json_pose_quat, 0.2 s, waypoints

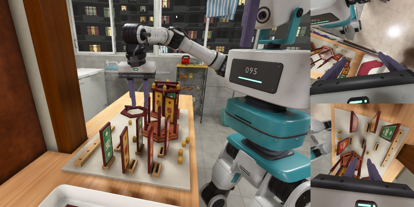R 525 -144 225, -9 -17 -98, 92 -40 -1, 38. L 330 201 454, 0 0 -100, 0 100 0, 128. Base. Camera 645 440 442, -28 -90 -34, -95 30 1
{"right": {"position": [0.525, -0.144, 0.225], "rotation": [0.049, 0.831, 0.548, -0.085], "gripper": 0.038}, "left": {"position": [0.330, 0.201, 0.454], "rotation": [0.001, -0.001, 1.000, 0.000], "gripper": 0.128}, "base": [0.000, 0.000, 0.000]}

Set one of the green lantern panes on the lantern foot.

{"right": {"position": [0.534, -0.132, 0.210], "rotation": [0.057, 0.849, 0.518, -0.088]}, "left": {"position": [0.330, 0.200, 0.455], "rotation": [0.000, -0.001, 1.000, -0.001]}}
